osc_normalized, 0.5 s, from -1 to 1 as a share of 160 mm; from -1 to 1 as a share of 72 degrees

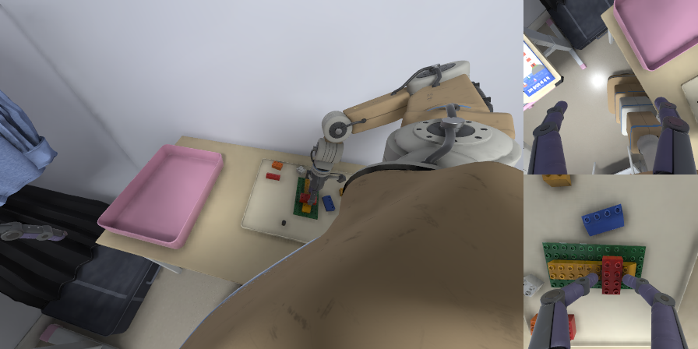R 196 -448 805, -1 2 -100, -52 85 2, 35, tips 0 -27 145, 0 25 146. L 400 194 1090, 0 0 -100, 0 -100 0, 126, tips 0 75 146, 0 -74 147. Base. Head -45 51. Camera 73 -56 1389, 44 -44 -78, -71 -71 0

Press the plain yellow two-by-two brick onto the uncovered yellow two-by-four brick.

[-0.361, -0.661, 0.045, -0.009, -0.003, 0.056, 0.30, 0.000, 0.005, 0.006, 0.000, 0.006, 0.006, -0.005, -0.001, 0.002, 0.000, 0.000, 0.000, -1.00, 0.000, 0.000, 0.000, 0.000, 0.000, 0.000, 0.000, 0.000, 0.000, 0.000, 0.000]
